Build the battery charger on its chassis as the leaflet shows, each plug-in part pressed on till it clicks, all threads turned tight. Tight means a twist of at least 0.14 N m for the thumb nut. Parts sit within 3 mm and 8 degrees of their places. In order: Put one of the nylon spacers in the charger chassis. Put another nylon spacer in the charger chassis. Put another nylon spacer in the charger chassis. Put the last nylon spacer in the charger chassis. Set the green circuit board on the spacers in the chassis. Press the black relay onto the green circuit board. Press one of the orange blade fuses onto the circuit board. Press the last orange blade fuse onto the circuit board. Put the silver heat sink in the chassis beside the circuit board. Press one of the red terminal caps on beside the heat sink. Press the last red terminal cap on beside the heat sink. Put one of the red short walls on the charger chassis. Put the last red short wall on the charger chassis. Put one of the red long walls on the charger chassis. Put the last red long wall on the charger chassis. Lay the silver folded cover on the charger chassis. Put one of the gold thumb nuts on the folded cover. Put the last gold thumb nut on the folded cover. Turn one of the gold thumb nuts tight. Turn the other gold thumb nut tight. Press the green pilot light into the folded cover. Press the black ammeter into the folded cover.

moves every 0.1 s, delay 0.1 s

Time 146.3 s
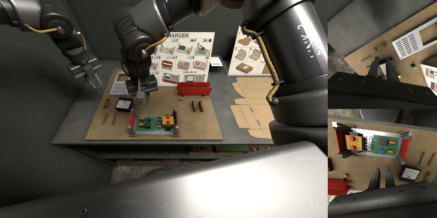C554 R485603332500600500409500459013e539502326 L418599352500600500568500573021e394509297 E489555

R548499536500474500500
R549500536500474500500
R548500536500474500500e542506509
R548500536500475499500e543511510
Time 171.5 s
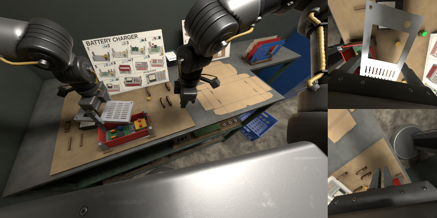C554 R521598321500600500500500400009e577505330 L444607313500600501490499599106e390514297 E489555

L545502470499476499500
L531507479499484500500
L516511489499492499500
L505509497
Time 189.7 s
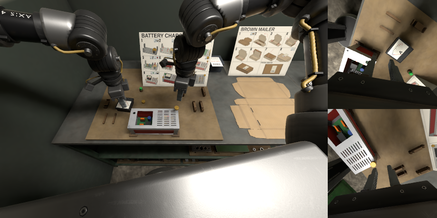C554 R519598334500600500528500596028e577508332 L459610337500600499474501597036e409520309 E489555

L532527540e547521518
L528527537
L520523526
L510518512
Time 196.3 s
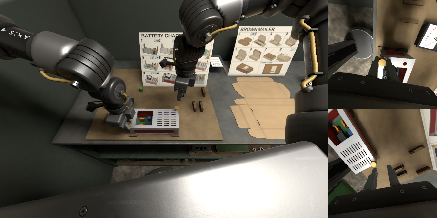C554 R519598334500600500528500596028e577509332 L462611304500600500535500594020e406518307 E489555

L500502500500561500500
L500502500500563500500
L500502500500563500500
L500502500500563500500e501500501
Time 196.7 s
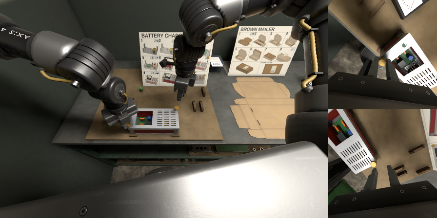C554 R519598334500600500528500596028e577509332 L462611304500600500594500535020e406518307 E489555

L500501500500562500500
L500501500500562500500
L500501500500562500500
L500501500500562500500e501500500
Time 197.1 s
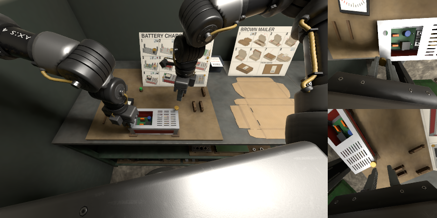C554 R519598334500600500528500596028e577509332 L462611304500600500588500452020e407518307 E489555

L500501500500562500500
L500501500500562500500
L501501500500562500500e500501501
L501501500500562500500
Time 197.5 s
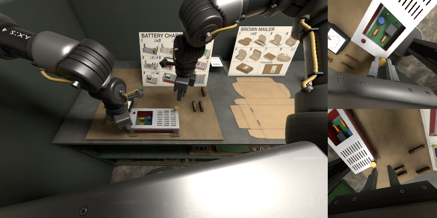C554 R519598334500600500528500596028e577508332 L462611304500600500521500402020e407518307 E489555

L501501500500562500500e501499500
L501501500500562500500
L501501500500562500500
L501501500500563500500e500500500
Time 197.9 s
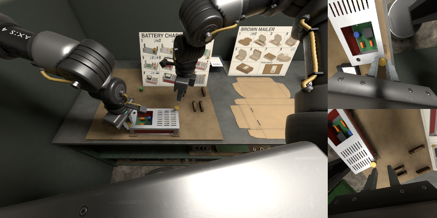C554 R519598334500600500528500596028e577508332 L462611304500600500440500420020e407518307 E489555

L501501500500562500500
L501501500500561500500
L501501500500559500500e500500500
L501501500500540500500
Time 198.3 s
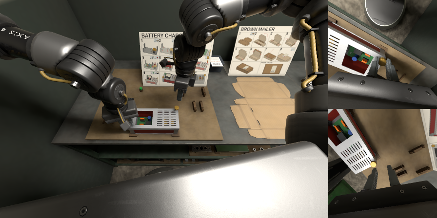C554 R519598334500600500528500596028e577508332 L462611304500600501400500491020e407518307 E489555

L501501500500519500500
hold
hold
R500500499500488500500
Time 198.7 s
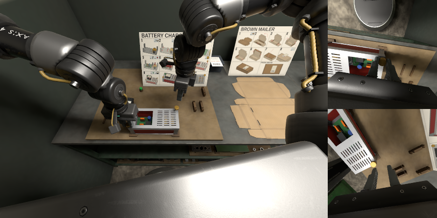C554 R519598334500600500526500596028e577508332 L462611304500600500400500508020e407517307 E489555

R500500499500475500500
R500500498500465500500
R499500498500461500500
R499501498500459500500e498495498
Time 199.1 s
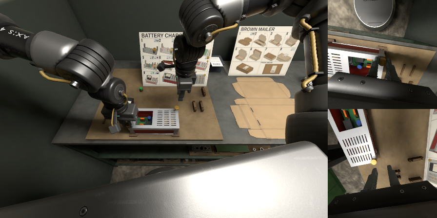C554 R519598333500600500485500599028e577508332 L462611304500600500400500508020e407517307 E489555

R499501498500459500500
R500500498500458500500
R500500498500459500500
R500500498500458500500
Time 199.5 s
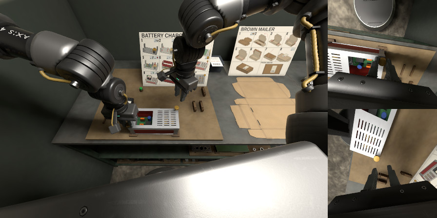C554 R518598332500600500433500574028e576507331 L462611304500600500400500508020e407517307 E489555

R499501498500459500500e498496499
R499501498500458500500
R500500498500459500500
R500500498500459500500
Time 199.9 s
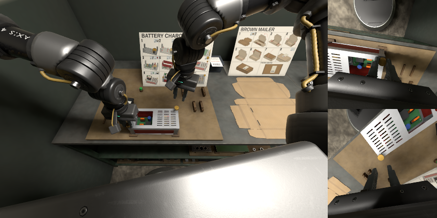C554 R518599331500600500402500518028e575506331 L462611304500600500400500508020e407518307 E489555

R500500498500459500500e499496498
R499500498500458500500
R499500498500459500503
R499501498500458500500
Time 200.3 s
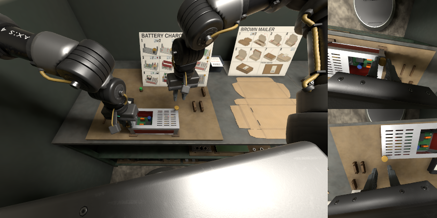C554 R518599330500600500405500467029e574505330 L462611304500600500400500508020e407517307 E489555

R500501498500459500500e499497498
R500500498500459500500
R500500498500459500500
R499500498500458500500
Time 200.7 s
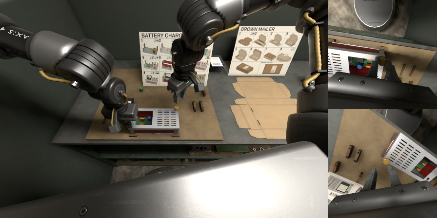C554 R517599330500600500444500417031e574504330 L462611304500600500400500508020e407517307 E489555

R499500498500458500500e498496499
R500500498499458500500
R500500498500459500500
R500501498500458500500
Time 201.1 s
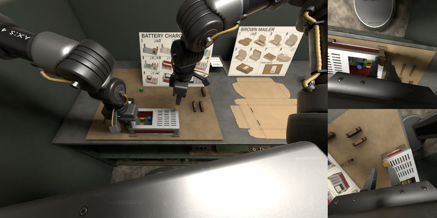C554 R517599329500600500492500400031e573503330 L462612304500600500400500508020e407518307 E489555

R499501498500458500500e498497498
R499500498500458500500
R500500498500459500500
R500500497499459500500
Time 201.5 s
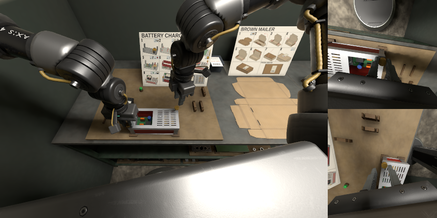C554 R517599328500600500555500416031e573502329 L463611304500600500400500508020e407517307 E489555

R500501498499458500500e498497499
R499501498500459500500
R499500498500459500500
R500500498500459500500
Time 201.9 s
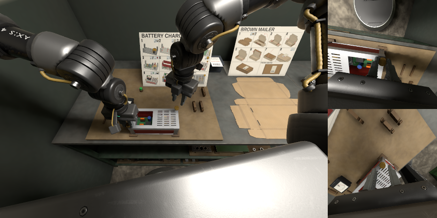C554 R516599327500600500592500460031e572501329 L463611304500600500400500508020e407518307 E489555

R500500498500459500500
R500500498500461500500e498497498
R500501498500466500500
R500505499500477500500
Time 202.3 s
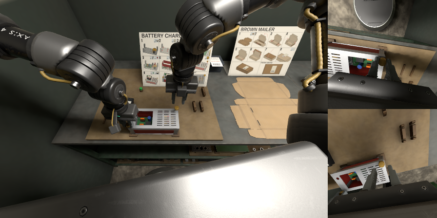C554 R516600326500600500600500506031e571501328 L462611304500600500400500508020e407517307 E489555

R500509499500487500500
R500507500
R500503500
hold
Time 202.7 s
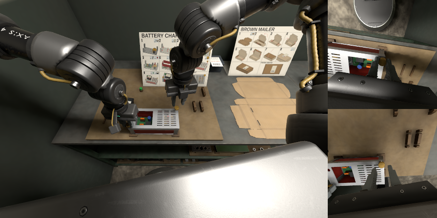C554 R516602326500600500599500517031e570502329 L462611304500600500400500508020e407517307 E489555

hold
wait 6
R500507500500507500500 L500501500500500500510
R499513500500513500500 L500501500500496500507
R499517500500516500500 L500501500500475500500
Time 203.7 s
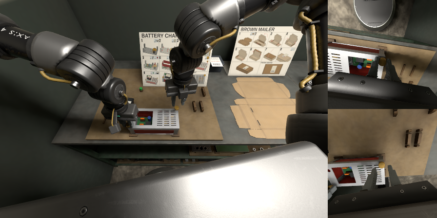C554 R516604326500600500599500511031e569504331 L462611304500600500400500508021e406518307 E489555

R499517500500514500500 L500501500500453500500
R499516500500509500500 L499500500500440500500e500500500
R500513500 L499500500500437500500
R500507500 L500499500500436500500
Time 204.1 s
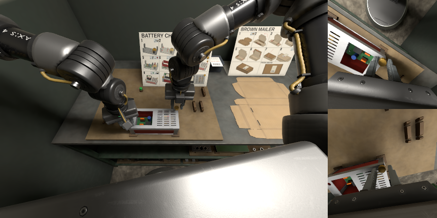C554 R516611326500600500600500495031e568509333 L462612304500600500422500437027e406518307 E489555

L500500500500436500500e500499500
L500500500500436500500
L500500500500437500500
L500500499500437500500e500500500
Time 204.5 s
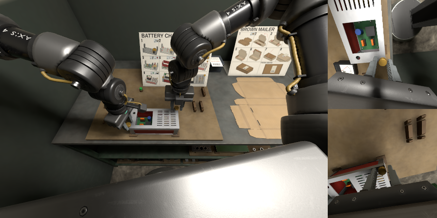C554 R516611326500600500600500495031e567510333 L462612304500600500500500400027e406518307 E489555

L500500500500437500500
L500499500500436500500
L500499500500436500500e500498499
Re500497499 L500500500500436500500
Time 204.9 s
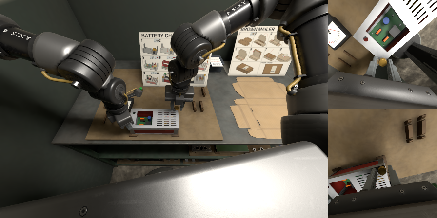C554 R516611326500600500600500495031e567510333 L462612304500600500570500428027e406518307 E489555

L500500500500437500500
L500500499500437500500
L500500499500437500500e500500500
L500500500500437500500
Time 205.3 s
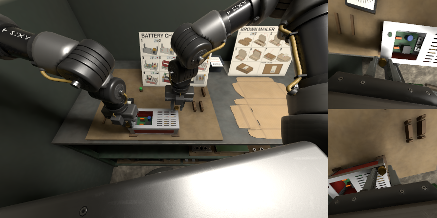C554 R516611326500600500600500495031e567509333 L462612304500600500598500520027e406518307 E489555

L500500500500437500500
L500500500500436500500e501498499
L500500500500436500500
L500499500500436500500
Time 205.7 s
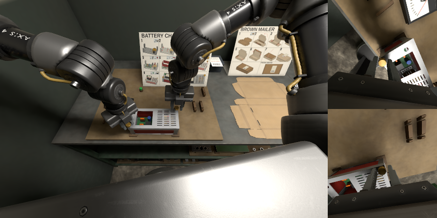C554 R516611326500600500600500495031e567509333 L462611304500600500547500588027e406517307 E489555

L501499500500436500500
L500500500500436500500
L500500500499437500500e501499500
L500500500499437500500
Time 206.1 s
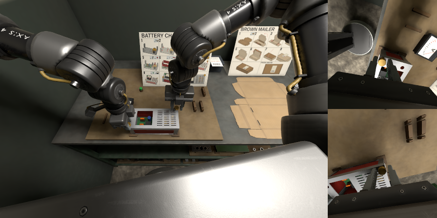C554 R516611326500600500600500495031e567509333 L462611304500600500461500592027e406518307 E489555

R500500500500500500495 L500500500500440500495
L500500499500461500500
L500500499500484500500
L500500500500497500495
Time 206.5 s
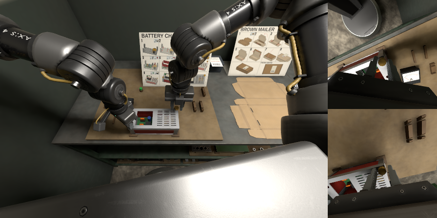C554 R516612326500600500600500495026e567509333 L462612304500600500418500557022e406518307 E489555

R500500500500500500495
L500500500500501500495
R501500500500500500495
L500500500500500500495
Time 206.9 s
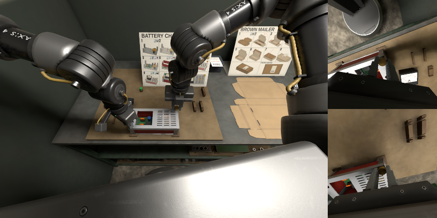C554 R516612326500600500600500495021e567509333 L462612304500600500418500557020e406518307 E489555

R501500500500504500495 L500500500500504500500
R501500500500524500504 L500500500500524500500e501497499
R501500500500545500500 L500500500500547500500
R501500500500558500500 L500500500500560500500
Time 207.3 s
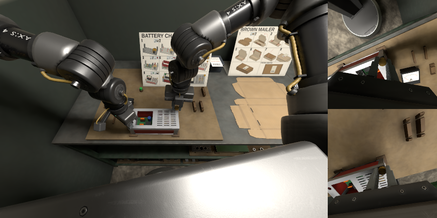C554 R516612326500600500597500475020e568510333 L462612304500600500431500573020e407518307 E489555

R501500500500561500500e501502500 L500500500500563500500
R501500500500561500500 L500500500500563500500
R501500500500561500500 L500500500500563500500e500499500
R501500500500562500500 L500500500500564500500
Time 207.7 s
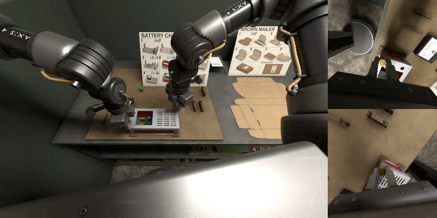C554 R516611326500600500547500412020e568511334 L462611304500600500512500599020e407518307 E489555

R501500500500562500500e499501500 L500500500500564500500
R501500499500561500500 L500500500500564500500
R501500499500562500500 L500500500500564500500e500499500
R501500499500561500500 L500500500500563500500
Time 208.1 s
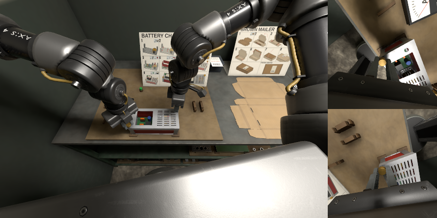C554 R515611326500600500464500407020e569512334 L462612304500600500585500553020e407518307 E489555

R501500499500562500500 L500500500500564500500e501497499
R501500499500561500500 L500500500500564500500
R501500499500561500500e500501500 L500500500500564500500
R501500499500562500500 L500500500500564500500
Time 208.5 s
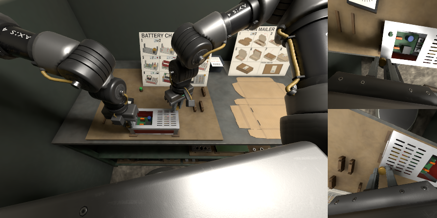C554 R516611326500600500406500465020e569513335 L462611304500600500595500468020e407517307 E489555

R501500499500562500500 L500500500500564500500
R501500499499561500500e500502501 L500500500500563500500e499499499
R500500499499561500500 L500500500500563500500
R500500499500561500500 L500500500500563500500
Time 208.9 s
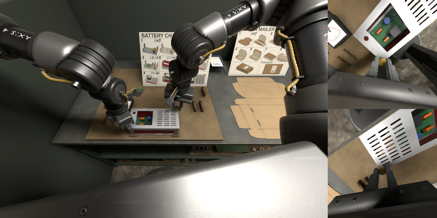C554 R516611326500600500418500557020e569513335 L462611304500600500524500403020e407518307 E489555

R500500499500560500500 L500500500500563500500e499500500
R500500499499561500500 L500500500500564500500
R500500499500561500500e501501501 L500500500500564500500
R500500499500561500500 L500500500499564500500
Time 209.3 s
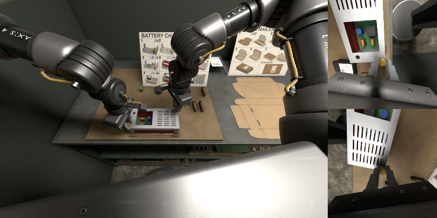C554 R516612326500600500477500597020e570515336 L462612304500600501450500413020e406518307 E489555

R500500499500561500500 L500500500500564500500e500498499
R500500499500561500500 L500500500500563500500
R500500499500557500500e501501501 L500500500500559500500
R500500500500537500500 L500500500500538500500
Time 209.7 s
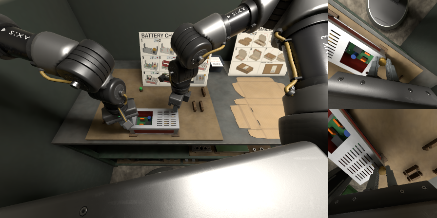C554 R516611326500600500565500576020e570516336 L462612304500600500400500493020e406518307 E489555

L500500500500517500500
hold
hold
R500500500500500500500
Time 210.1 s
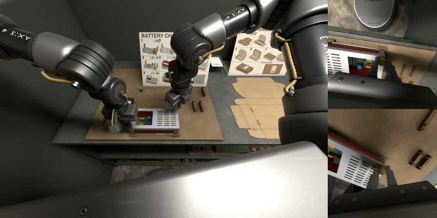C554 R516612326500600500575500566020e570516336 L462612304500600500400500508020e406518307 E489555

R500500500500500500510 L500500500500500500510
R500500500500500500507 L500500500500500500507
hold
hold
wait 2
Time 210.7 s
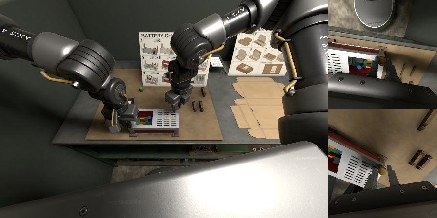C554 R516612326500600500575500566027e570516336 L462612304500600500400500508021e406518307 E489555

hold
hold
R500500499500487500500 L500500500500486500500
R500500499500463500500 L500500500500463500500
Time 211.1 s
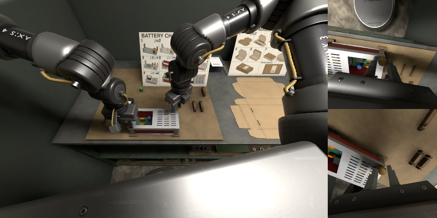C554 R516612326500600500571500570027e570516336 L462612304500600500400500502027e406518307 E489555

R500500500500445500500e500497499 L500500500500445500500e501498500
R500500500500438500500 L500500500500438500500
R500500500500437500500e499495498 L500499500500437500500
R500500500500436500500 L500499499500436500500
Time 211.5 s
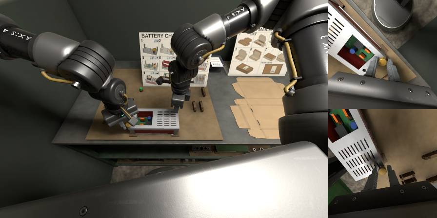C554 R516612326500600500498500600027e570515336 L462612304500600500430500429027e406518307 E489555

R500499500500436500500 L499500500500436500500
R500499500500437500500e499497499 L500500500500436500500e501499500
R500500500500437500500 L500500500500436500500
R500500500500436500500 L500500500500436500500
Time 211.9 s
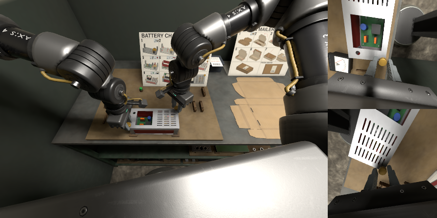C554 R516612326500600500421500561027e569514335 L462612304500600500511500401027e407518307 E489555

R501500499500436500500e499497498 L500500499500437500500e500500500
R500500500500436500500 L500500500500437500500
R500500500500436500500 L500499500500436500500
R500500500500437500500e499496498 L500500500500436500500e501499500
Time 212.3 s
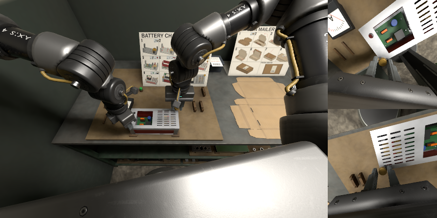C554 R516612326500600500403500477027e569513335 L462612304500600500584500446027e406518307 E489555

R500500500500437500500 L500500500500437500500
R500499500500436500500 L500500500500437500500
R500499500500437500500e500497499 L500499499500437500500
R500500500500437501500 L500500500500436500500
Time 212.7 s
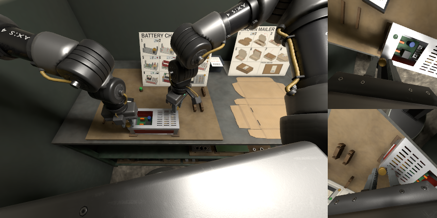C554 R516611326500600500456500410027e568512334 L462611304500600500595500531027e406518307 E489555

R500500500500437500500e499496498 L500500500500437500500e502498500
R500500500500436500500 L500500500500436500500
R500499500500437500500 L500499500500437500500
R500500499500437500500e500497499 L500500499499437500500
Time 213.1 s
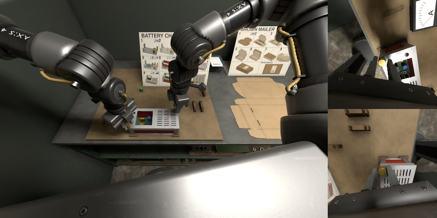C554 R516611326500600500551500414027e568511334 L462611304500600500526500597027e406518307 E489555

R500500500500437500500 L500500500499437500500
R500500500500437500500e498496498 L500500500500437500500e501498500
R500500500500437500500 L500500500500437500500
R500500500500436500500 L500500500500437500500
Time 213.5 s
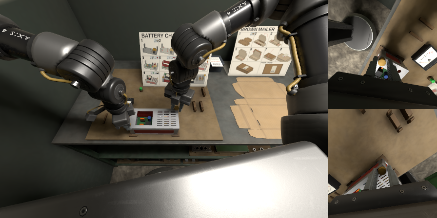C554 R516612326500600500597500475027e568509333 L462612304500600500451500587027e406518307 E489555

R500500500500450500495e499497498 L500500500500450500495
R500500500500474500500 L500500500500473500500
hold
R500499499500499500495 L500499500500499500495
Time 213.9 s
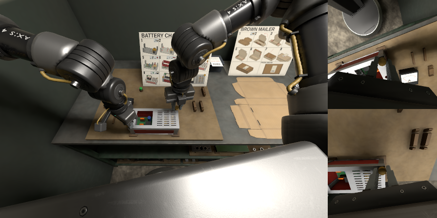C554 R515611326500600500598500520021e567508333 L462611304500600500417500556021e406518307 E489555

hold
R501500500500500500495 L500499500500501500495
R500500500500514500500 L500499500500514500500
R500500500500537500495 L500499500500537500495e501496499
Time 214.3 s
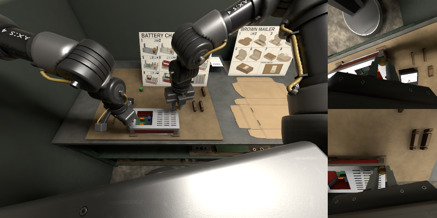C554 R516611326500600500599500514020e568509333 L462611304500600500421500561020e406518307 E489555

R500500500500555500500 L500499500500555500500
R501500500500562500500 L500500500500562500500
R501500500499564500500e502503501 L499500500500563500500
R501500500500564500500 L499499500500564500500
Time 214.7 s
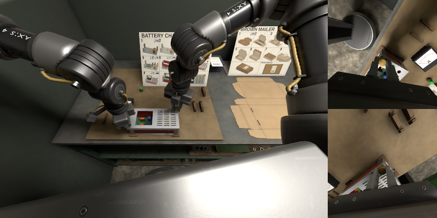C554 R515612326500600500578500438020e568510334 L462612304500600500490500599020e406518307 E489555

R501500500500564500500 L499499500500564500500e500498499
R501500500500564500500 L499500500500564500500
R501500500500564500500e500500500 L499500500501563500500
R501500500500564500500 L499499500501564500500
